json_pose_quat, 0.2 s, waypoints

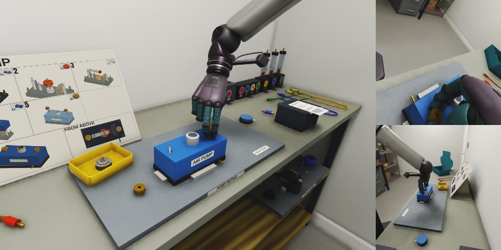R 517 153 98, 0 0 -100, -70 72 0, 20, tips 15 28 124, 24 62 126, 6 64 125, -10 40 66, -21 39 59. Camera 72 455 369, 80 -41 -45, -43 -90 5
{"arm": {"position": [0.517, 0.153, 0.098], "rotation": [0.003, -0.376, 0.926, 0.000], "gripper": 0.020, "thumb": [0.015, 0.028, 0.124], "index": [0.024, 0.062, 0.126], "middle": [0.006, 0.064, 0.125], "ring": [-0.010, 0.040, 0.066], "little": [-0.021, 0.039, 0.059]}}

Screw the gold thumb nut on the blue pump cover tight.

{"arm": {"position": [0.519, 0.154, 0.098], "rotation": [0.002, -0.259, 0.966, -0.001], "gripper": 0.016, "thumb": [0.015, 0.032, 0.124], "index": [0.024, 0.061, 0.125], "middle": [0.006, 0.063, 0.125]}}
